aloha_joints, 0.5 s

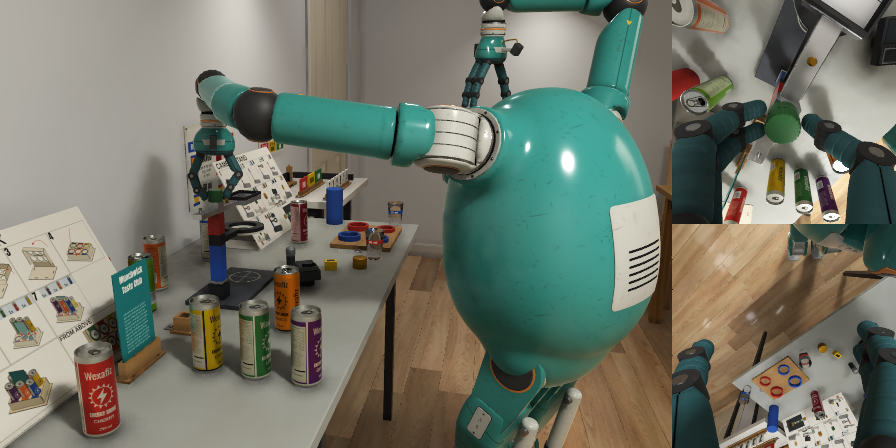R joints 6 146 44 115 -26 89 141, 243 -183 462, 0 0 -100, 0 100 0, 126, tips 0 -75 146, 12 74 147, -12 74 147. L joints 88 67 -65 66 -88 98 -103, 551 397 263, 0 3 -100, -52 -85 -3, 32, tips 0 25 144, 12 -24 146, -12 -25 146. Torso joints 483. Base. Camera -603 1010 523, 74 -62 -25, -64 -77 0
[1.534, 1.176, -1.143, 1.157, -1.534, 1.719, -1.794, 0.25, 0.000, 0.025, 0.144, 0.012, -0.024, 0.146, -0.012, -0.025, 0.146, 0.107, 2.551, 0.760, 2.006, -0.449, 1.547, 2.457, 1.00, 0.000, -0.075, 0.146, 0.012, 0.074, 0.147, -0.012, 0.074, 0.147, 0.483, 0.000, 0.000, 0.000]

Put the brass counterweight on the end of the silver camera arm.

[1.532, 1.181, -1.142, 1.159, -1.533, 1.719, -1.797, 0.35, 0.000, 0.031, 0.145, 0.012, -0.029, 0.146, -0.012, -0.031, 0.146, 0.107, 2.551, 0.761, 2.006, -0.448, 1.547, 2.457, 1.00, 0.000, -0.075, 0.146, 0.012, 0.074, 0.147, -0.012, 0.074, 0.147, 0.483, 0.000, 0.000, 0.000]
